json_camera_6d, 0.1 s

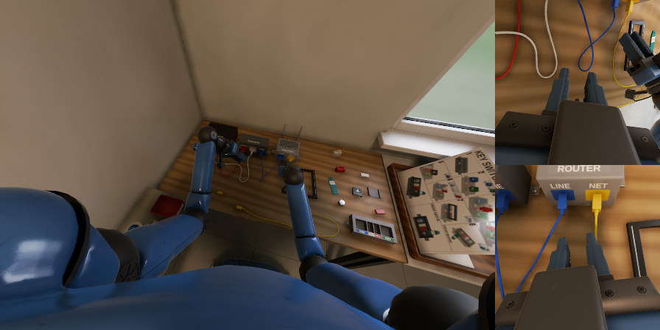R 201 14 877, 8 -17 98, 100 4 -8, 26. L -27 -29 802, 57 37 74, 80 -2 -60, 25. Base. Camera 789, 0 -59 -81
{"right": {"position": [0.201, 0.014, 0.877], "rotation": [0.029, -0.985, -0.169, 0.996, 0.042, -0.076], "gripper": 0.026}, "left": {"position": [-0.027, -0.029, 0.802], "rotation": [0.211, -0.929, 0.303, 0.796, -0.016, -0.605], "gripper": 0.025}, "base": [0.000, 0.000, 0.000]}

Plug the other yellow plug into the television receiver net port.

{"right": {"position": [0.156, 0.046, 0.854], "rotation": [-0.209, -0.974, -0.085, 0.975, -0.214, 0.053], "gripper": 0.026}, "left": {"position": [-0.068, -0.011, 0.788], "rotation": [0.319, -0.946, 0.052, 0.811, 0.244, -0.531], "gripper": 0.025}, "base": [0.000, 0.000, 0.000]}
